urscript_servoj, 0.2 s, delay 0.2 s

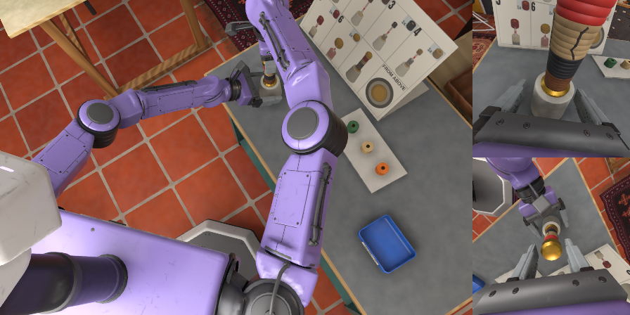R joints 98 7 59 45 -35 -90 128, 650 -101 199, 0 0 -100, 94 35 0, 54. L joints 68 1 64 43 37 -13 57, 653 -103 45, 49 -73 -47, -83 -56 0, 94. Torso joints 755. Base. Camera 131 -242 1070, 25 17 -95, 25 -96 -11
servoj([1.7156, 0.1155, 1.0298, 0.7819, -0.6166, -1.5762, 2.2424]) # right
rq_move(109) # right
servoj([1.1844, 0.0258, 1.1142, 0.7454, 0.6440, -0.2244, 1.0027]) # left
rq_move(0) # left
set_torso([0.755])
set_base([0.000, 0.000, 0.0000])

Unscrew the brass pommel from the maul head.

servoj([1.7141, 0.1128, 1.0300, 0.7753, -0.6143, -1.5786, 2.2399]) # right
rq_move(176) # right
servoj([1.1818, 0.0222, 1.1167, 0.7394, 0.6453, -0.2217, 1.0023]) # left
rq_move(183) # left
set_base([0.000, 0.000, -0.0003])
